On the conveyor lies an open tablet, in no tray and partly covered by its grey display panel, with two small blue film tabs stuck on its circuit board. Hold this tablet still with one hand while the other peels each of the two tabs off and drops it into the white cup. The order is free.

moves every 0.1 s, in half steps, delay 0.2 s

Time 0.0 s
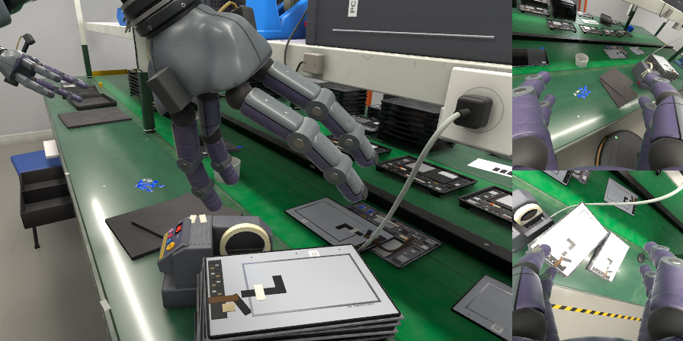C524 R505541334551585513575463445151t522413676i522587676m478587676r478413676e447471428 L369550503590542494507473404151t522588676i522412676m478412676r478588676e253572432

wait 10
Lt500491504i500505502m500505502r500495502
Lt500456512i500517507m500517507r500483507
Lt500418508i500554512m500554512r500446512
Lt500392488i500566509m500566509r500434509
Lt500408472i500563503m500563503r500437503
Lt500445474i500537499m500537499r500463499
Li500520498m500516499r500484499
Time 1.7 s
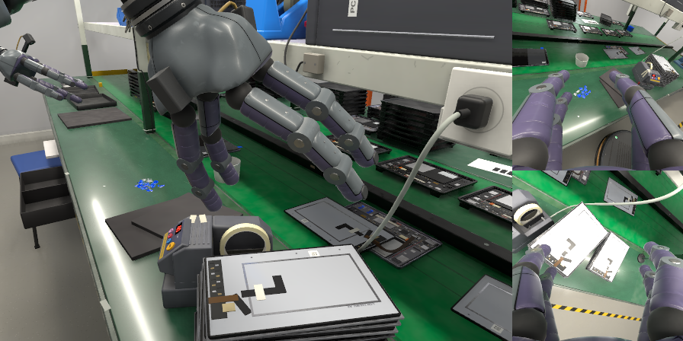C524 R505541334551585513575463445151t522413676i522587676m478587676r478413676e447471428 L369550503590542494507473404008t522492681i522464688m478464688r478536688e253572432

Lt500480486i500522498
Lt500481486i500519499
Lt500482486i500523498
R500498500 L500504500t500482485i500523498m500499500r500501500
Re498508501 L500510500t500480483i500515499e500510500
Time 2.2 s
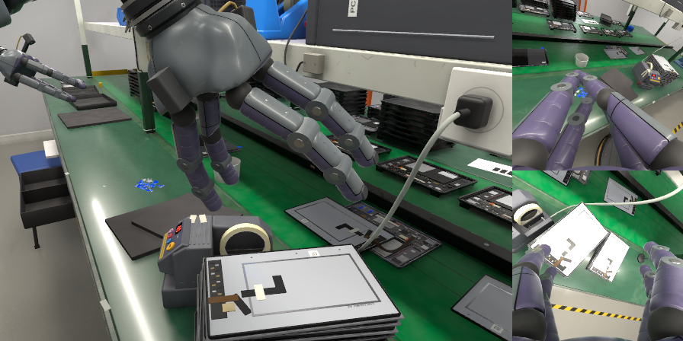C524 R505541334551585513575463445151t522413676i522587676m478587676r478413676e447471428 L369550503590542494507473404000t522477675i522464690m478489687r478511687e253572432

Re496516502 L500516500m500499500r500501500e501518502
Re496518502 L500518500t500479482m500500499r500500499e501520502
Re496518502 L500520500t500475479e500522500
Re496522500 L500524500t500474477i500513499e500526500
Re496526500 L500530500t500480481i500512499e500530500
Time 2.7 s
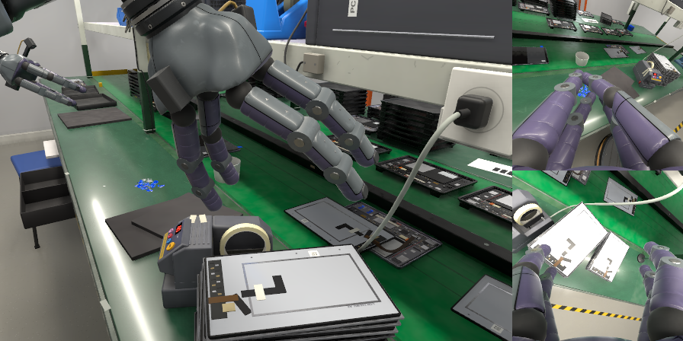C524 R505541334551585513575463445151t522413676i522587676m478587676r478413676e446474428 L369553503590542494507473404000t522480675i522466690m478489687r478511687e253575432

Re496528500 L500532500t500479480i500512499m500500501r500500501e500534500
R500498500e496530500 L500536500t500477478e500538500
Re496532500 L500538500t500478479e500540500
Re497532499 L500540500i500512499e500540500
Re497532499 L499540498t500477479e499540498
